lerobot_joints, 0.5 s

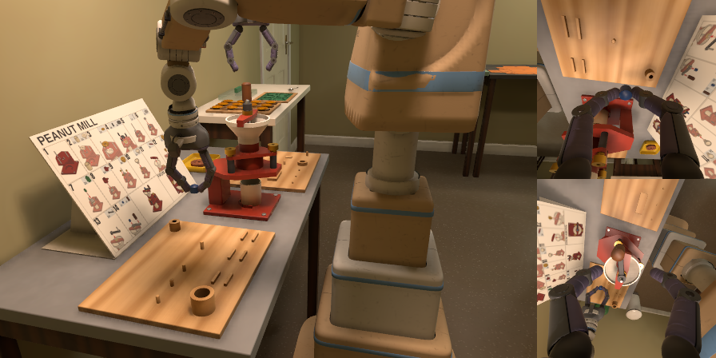R joints 130 2 -107 90 -71 39 -14, 367 -60 363, 0 5 -100, -97 -23 -1, 69, tips 0 -43 145, 0 43 145. L joints 99 27 -118 91 -58 8 -17, 431 210 137, 3 -14 -99, 99 16 1, 14, tips 0 14 146, 0 -16 146. Torso joints 523. Base. Camera 64 969 478, 23 -90 -37, -97 -24 -2
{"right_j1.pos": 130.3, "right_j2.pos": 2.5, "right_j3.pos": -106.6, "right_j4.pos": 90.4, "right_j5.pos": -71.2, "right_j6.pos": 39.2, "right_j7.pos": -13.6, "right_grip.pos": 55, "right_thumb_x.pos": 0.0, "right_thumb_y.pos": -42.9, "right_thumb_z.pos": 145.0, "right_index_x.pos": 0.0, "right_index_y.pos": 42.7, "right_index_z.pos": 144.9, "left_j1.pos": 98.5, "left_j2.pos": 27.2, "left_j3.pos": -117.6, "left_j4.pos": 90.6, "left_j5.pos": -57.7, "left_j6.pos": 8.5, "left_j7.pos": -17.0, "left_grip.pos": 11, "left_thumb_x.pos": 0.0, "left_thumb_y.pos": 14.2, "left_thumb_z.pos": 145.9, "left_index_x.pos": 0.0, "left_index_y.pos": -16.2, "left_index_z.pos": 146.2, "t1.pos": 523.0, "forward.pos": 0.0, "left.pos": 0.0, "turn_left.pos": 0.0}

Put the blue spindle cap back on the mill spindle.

{"right_j1.pos": 132.3, "right_j2.pos": 15.8, "right_j3.pos": -108.2, "right_j4.pos": 104.6, "right_j5.pos": -67.4, "right_j6.pos": 37.0, "right_j7.pos": -3.8, "right_grip.pos": 55, "right_thumb_x.pos": 0.0, "right_thumb_y.pos": -43.1, "right_thumb_z.pos": 144.2, "right_index_x.pos": 0.0, "right_index_y.pos": 42.9, "right_index_z.pos": 145.2, "left_j1.pos": 110.6, "left_j2.pos": 22.8, "left_j3.pos": -108.6, "left_j4.pos": 102.2, "left_j5.pos": -67.0, "left_j6.pos": 14.9, "left_j7.pos": 5.4, "left_grip.pos": 0, "left_thumb_x.pos": 0.0, "left_thumb_y.pos": 3.3, "left_thumb_z.pos": 142.1, "left_index_x.pos": 0.0, "left_index_y.pos": -0.7, "left_index_z.pos": 140.2, "t1.pos": 522.9, "forward.pos": 0.0, "left.pos": 0.2, "turn_left.pos": 0.0}
